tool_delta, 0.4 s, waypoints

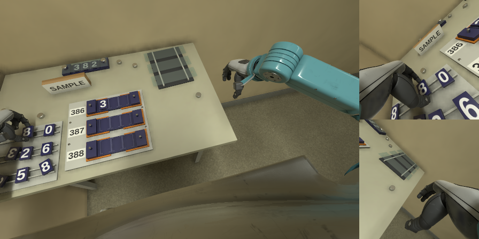R 181 458 380, 0 100 0, -26 0 97, 66, tips 15 6 125, 21 87 125, 4 87 125. L -528 516 231, 0 100 1, 31 1 -95, 26, tips 15 -18 124, 15 -74 125, 6 -43 71. Base. Camera 556, 0 88 47, 100 0 0

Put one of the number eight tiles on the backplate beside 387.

R500500500t500500500i500501500m500500500 L564509477500500501496t500497500i500503500m500500500
